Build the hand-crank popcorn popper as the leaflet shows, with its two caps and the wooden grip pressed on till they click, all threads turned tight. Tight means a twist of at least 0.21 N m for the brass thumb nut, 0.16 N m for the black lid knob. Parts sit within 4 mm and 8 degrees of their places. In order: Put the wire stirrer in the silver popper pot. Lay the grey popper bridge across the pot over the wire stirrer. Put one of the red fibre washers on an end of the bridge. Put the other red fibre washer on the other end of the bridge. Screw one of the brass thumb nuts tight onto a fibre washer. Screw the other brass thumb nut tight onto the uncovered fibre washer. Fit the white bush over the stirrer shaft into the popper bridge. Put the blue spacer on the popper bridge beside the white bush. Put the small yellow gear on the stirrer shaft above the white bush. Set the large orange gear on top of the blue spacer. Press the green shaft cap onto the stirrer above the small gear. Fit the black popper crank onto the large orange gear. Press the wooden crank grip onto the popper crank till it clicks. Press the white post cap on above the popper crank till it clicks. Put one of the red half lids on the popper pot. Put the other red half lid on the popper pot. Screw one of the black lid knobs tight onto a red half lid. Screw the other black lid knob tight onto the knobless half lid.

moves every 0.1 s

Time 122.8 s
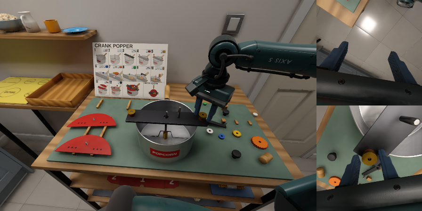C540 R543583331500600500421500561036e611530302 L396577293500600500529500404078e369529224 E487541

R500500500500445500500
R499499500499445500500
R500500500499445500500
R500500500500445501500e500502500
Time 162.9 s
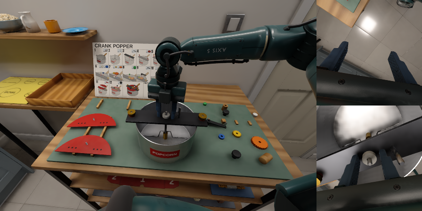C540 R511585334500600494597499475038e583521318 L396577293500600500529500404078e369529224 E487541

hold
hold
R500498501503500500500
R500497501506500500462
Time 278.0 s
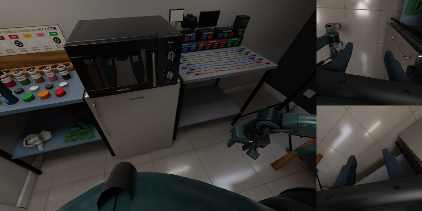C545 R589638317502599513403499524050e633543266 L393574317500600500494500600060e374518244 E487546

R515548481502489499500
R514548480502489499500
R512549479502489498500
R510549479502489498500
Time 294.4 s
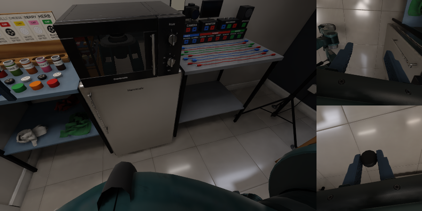C545 R599717283501598521403506475028e611596239 L393573317500600500494500600060e374518244 E487546

R500479500e500480500 L500480500e500480500
R500480500e500480500 L500479500e500479500
R500481500e500481501 L500480500e500480500
R500483500e498482501 L500483500e500481500
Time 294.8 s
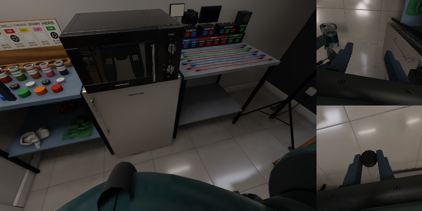C545 R599717283501598521403506475028e611596239 L393573317500600500494500600060e374518244 E487546

R500485500e496484502 L500486500e499482500
R500489500e497488502 L500490500e499486500
R500493501e499493501 L500493500e500492500
R500497500e500497500
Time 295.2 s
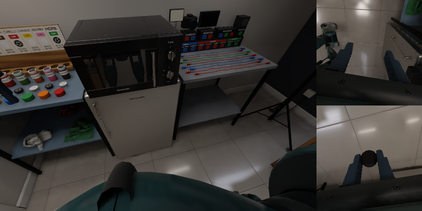C545 R599719283501598521403506475028e610598240 L393575317500600500494500600060e374518244 E487546

L500498500
hold
R500499500
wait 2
R500500501500501500500
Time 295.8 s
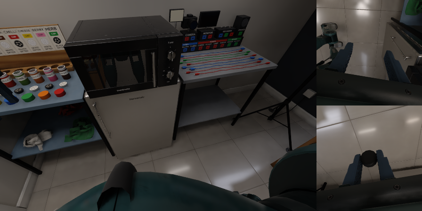C545 R599719283501598521403506475028e610598240 L393575317500600500494500600060e374518244 E487546

R498499503
R496498507499503500500
R493498512498504499500
R490497517497506499500
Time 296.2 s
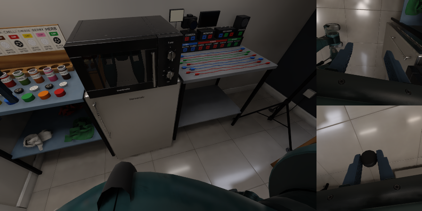C545 R597718286502598519402506479028e609598241 L393575317500600500494500600060e374518244 E487546

R487496521496507500500e497504517
R484495524496508500500e497504521
R483493527495509499500e495505522
R481491529495511499500e493505524
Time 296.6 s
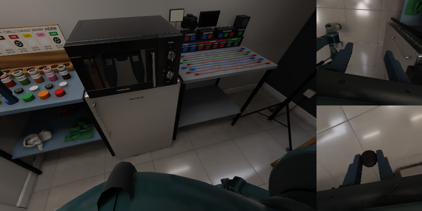C545 R591716296505599513401506491028e607601249 L393574317500600500494500600060e374518244 E487546

R478489530494511500500e493503527
R476486530493511501500e492502530
R475484531493512501500e491501532
R474482532492513501500e489500534
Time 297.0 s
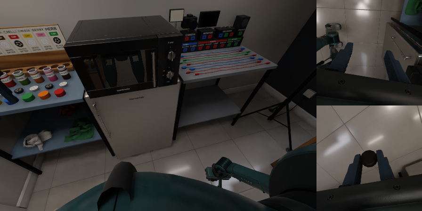C545 R581710310506600502401505509028e604602263 L393574317500600500494500600060e374518244 E487546

R472479531491513502500e488498536
R470474531491514502500e488494537
R469470530490514502500e487491538
R467466529489514504500e487488538
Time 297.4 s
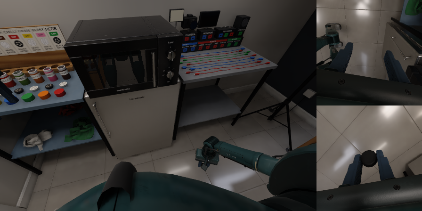C545 R568699323501599487405505530028e598600279 L393575317500600500494500600060e374518244 E487546

R464460529489515505500e488485538
R463454527488516506500e489481537
R461446525486516508500e491477536
R460438521486515509500e494473533
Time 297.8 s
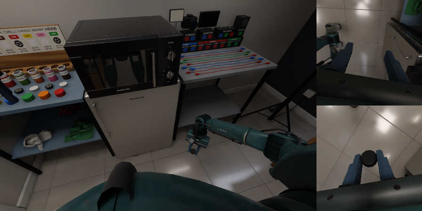C545 R552678335486595471414503551028e594591295 L393575317500600500494500600060e374518244 E487546

R462433516486514510500e499470527
R465429510486512511500e504468522
R470427505487509512500e508467518
R474424500488507512500e512466513
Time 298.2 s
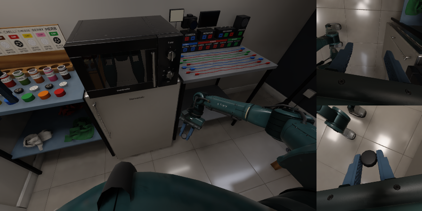C545 R536647340465584458424502565028e596577306 L393575317500600500494500600060e374518244 E487546

R479424495489506511500e514466509
R484427491489503510500e514468505
R488430488490501510500e513468504
R492436487492500509500e513470501
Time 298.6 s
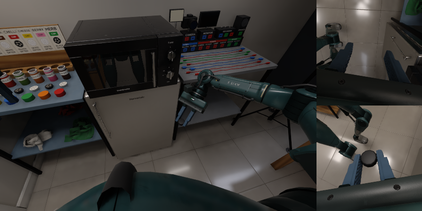C545 R529615337451570448428500569028e602562309 L393575317500600500494500600060e374518244 E487546

R496444487493499507500e511475499
R498451487494498506500e509477499
R500458488495498505500e508481498
R501466489495498504500e506484498
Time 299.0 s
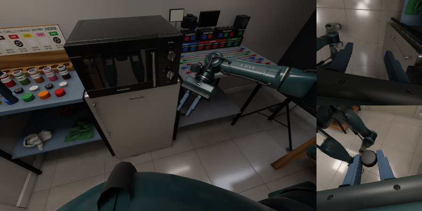C545 R527594331446561442427499568028e606552308 L393574317500600500494500600060e374518244 E487546

R501473491496498503500e504489498
R501479493498498503500e503491499
R501486495499498502500
R501491498499499501500
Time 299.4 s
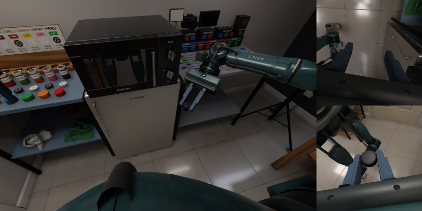C545 R528583328445556438425499566028e608547307 L393574317500600500494500600060e374518244 E487546

hold
R500500500
hold
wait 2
B498500503
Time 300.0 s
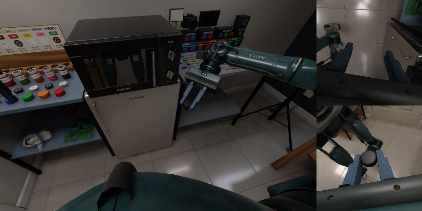C545 R528582327445555437424499565028e608547307 L393574317500600500494500600060e374518244 E487546

B494501509
B490503517
B486504524
B483504530
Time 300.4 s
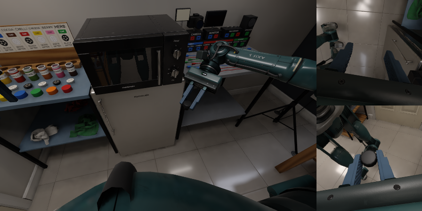C545 R528582327445555437424499565028e608547307 L393574317500600500494500600060e374518244 E487546

B479504536
B475505543
B471506549
B468506555
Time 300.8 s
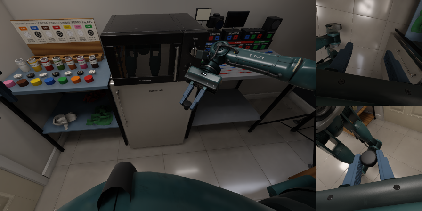C545 R528582327445555437424499565028e608547307 L393574317500600500494500600060e374518244 E487546

B465507560
B463507564
B460507568
B457507572
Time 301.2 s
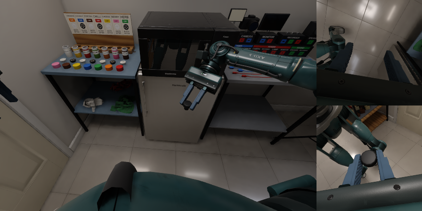C545 R528582327445555437424499565028e606547307 L393574317500600500494500600060e373518238 E487546

B456508575
B455508578
B453508580
B452508582
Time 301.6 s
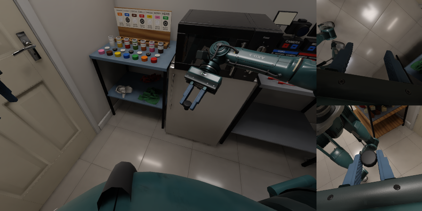C545 R528582327445555437424499565028e608547307 L393574317500600500494500600060e374518244 E487546

B452508582
B452508582
B452509582
B452509581
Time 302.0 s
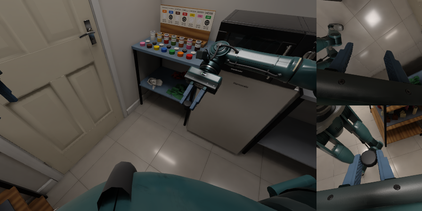C545 R528582327445555437424499565028e605547307 L393574317500600500494500600060e373518237 E487546

B453508580
B455507577
B457507574
B458508571
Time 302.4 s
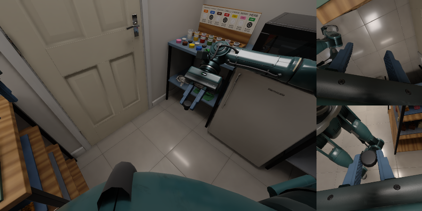C545 R528582327445555437424499565028e606547308 L393574317500600500494500600060e373518238 E487546

B460508568
B463507563
B466506559
B469506553
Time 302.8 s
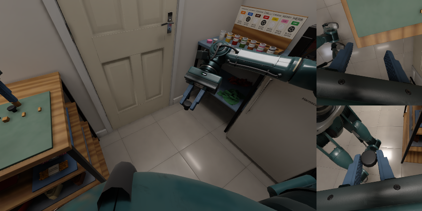C545 R528582327445555437424499565028e608547307 L393574317500600500494500600060e374518244 E487546

B473506547
B476505541
L500500501 B480504535
R501500500 B484504528
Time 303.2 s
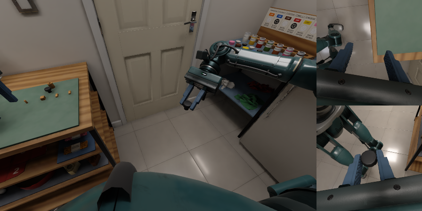C545 R528581327445555437424499565028e608547307 L393574317500600500494500600060e374518244 E487546

B488503522
B491502515
B495501508
B499501502
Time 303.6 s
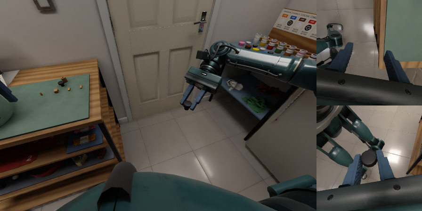C545 R528581327445555437424499565028e608547307 L393574317500600500494500600060e374518244 E487546

B502503500
B504506502
B505509504
B506512504
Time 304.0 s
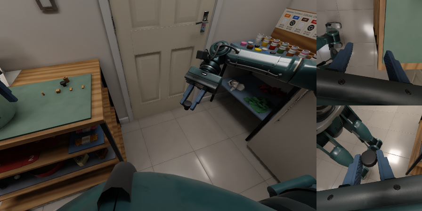C545 R528581327445555437424499566028e608547307 L393574317500600500494500600060e374518244 E487546

B508515505
B510518506
B511521507
B513523508
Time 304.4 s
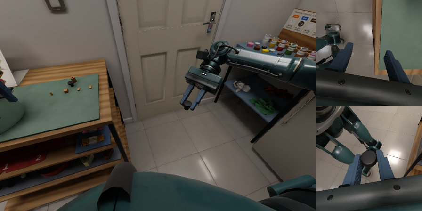C545 R528582327445555437424499565028e608547307 L393574317500600500494500600060e374518244 E487546

B514525509
B515528510
B516530511
B517532511
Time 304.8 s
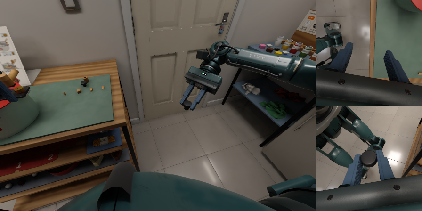C545 R528581327445555437424499565028e608547307 L393574317500600500494500600060e374518244 E487546

B518533511
B519535512
B520536513
B521537513
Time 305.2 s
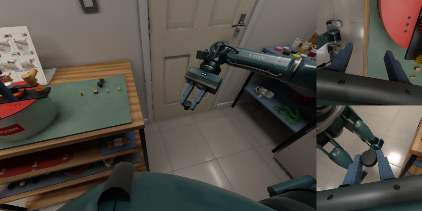C545 R528582327445555437424499565028e608547307 L393574317500600500494500600060e374518244 E487546

B521538513
B521539514
B521539514
B521539514
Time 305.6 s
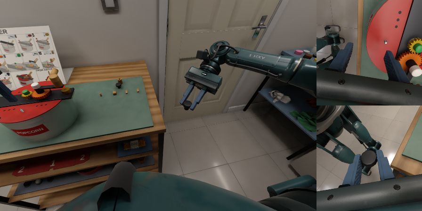C545 R528581327445555437424499565028e608547307 L393574317500600500494500600060e374518244 E487546

B521539513
B521538513
B520538513
B519537513
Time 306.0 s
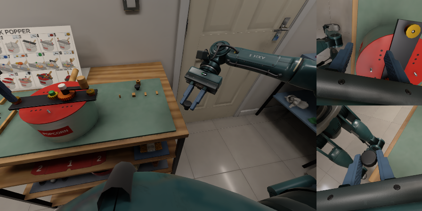C545 R528582327445555437424499565028e608547307 L393574317500600500494500600060e374518244 E487546

B519536512
B519534512
B518532512
B517530511
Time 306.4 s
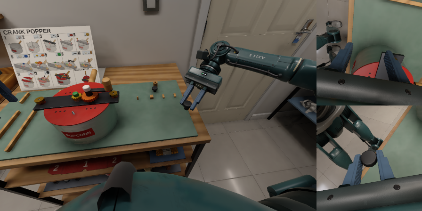C545 R528582327445555437424499565028e608547307 L393574317500600500494500600060e374518244 E487546

B516529510
B514527509
B513524508
B512521507
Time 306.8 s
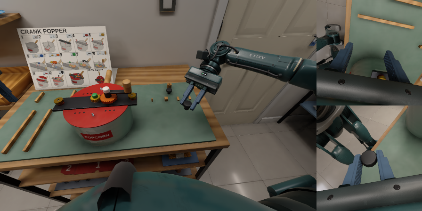C545 R528582327445555437424499565028e607547308 L393574317500600500494500600060e373518244 E487546

B511519507
B509516506
B507513505
B505510504
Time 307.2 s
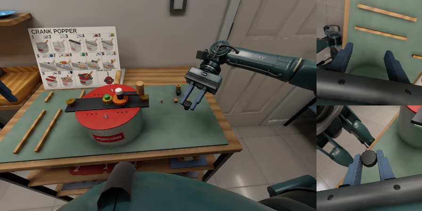C545 R528581327445555437424499565028e608547307 L393574317500600500494500600060e374518244 E487546

B504508502
B503505501
hold
hold
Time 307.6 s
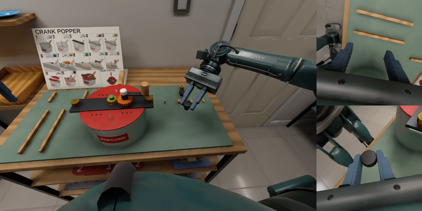C545 R528582327445555437424499565028e608547307 L393574317500600500494500600060e374518244 E487546

hold
hold
hold
R500513502
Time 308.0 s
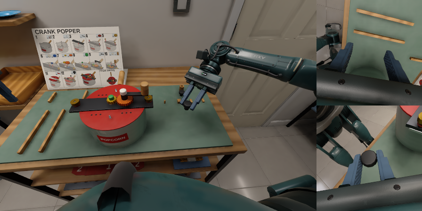C545 R528582327445555437424499565028e608547307 L393574317500600500494500600060e374518244 E487546

R500526504
R499534504501500501500
R499537503
R500538501
